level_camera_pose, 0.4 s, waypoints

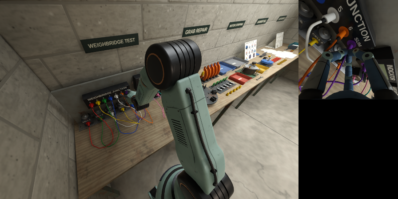R -156 509 586, -44 44 79, 65 -44 61, 2, tips 0 -10 147, 5 3 145, -8 7 147. Base. Camera 1567, 0 69 72, 100 0 0
R461627396456544579565456561002t500500500i500500500m500500500 B500500500

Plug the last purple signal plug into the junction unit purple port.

R460627398451524584569452554000t500508496i496498497m509493494
